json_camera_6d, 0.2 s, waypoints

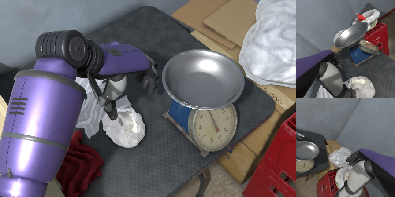R 464 -71 618, 2 60 80, 12 -80 59, 168, tips 26 -18 216, 37 182 218, 7 183 219, -22 184 213, -49 181 180. L -49 3 991, 3 59 80, -73 56 -39, 118, tips 26 -10 218, 37 -154 220, 7 -154 219, -22 -154 213, -48 -156 191. Camera 918, -2 -60 -80
{"right": {"position": [0.464, -0.071, 0.618], "rotation": [-0.992, -0.082, 0.091, 0.120, -0.799, 0.590], "gripper": 0.168, "thumb": [0.026, -0.018, 0.216], "index": [0.037, 0.182, 0.218], "middle": [0.007, 0.183, 0.219], "ring": [-0.022, 0.184, 0.213], "little": [-0.049, 0.181, 0.180]}, "left": {"position": [-0.049, 0.003, 0.991], "rotation": [0.684, 0.576, -0.448, -0.729, 0.561, -0.392], "gripper": 0.118, "thumb": [0.026, -0.010, 0.218], "index": [0.037, -0.154, 0.220], "middle": [0.007, -0.154, 0.219], "ring": [-0.022, -0.154, 0.213], "little": [-0.048, -0.156, 0.191]}}

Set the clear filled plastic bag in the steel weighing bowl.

{"right": {"position": [0.464, -0.071, 0.618], "rotation": [-0.992, -0.082, 0.091, 0.120, -0.799, 0.589], "gripper": 0.168, "thumb": [0.026, -0.018, 0.216], "index": [0.037, 0.182, 0.218], "middle": [0.007, 0.183, 0.219], "ring": [-0.022, 0.184, 0.213], "little": [-0.049, 0.181, 0.180]}, "left": {"position": [-0.058, 0.011, 0.986], "rotation": [0.685, 0.576, -0.446, -0.728, 0.559, -0.397], "gripper": 0.133, "thumb": [0.026, 0.001, 0.218], "index": [0.037, -0.165, 0.220], "middle": [0.007, -0.165, 0.219], "ring": [-0.022, -0.165, 0.213], "little": [-0.048, -0.167, 0.187]}}
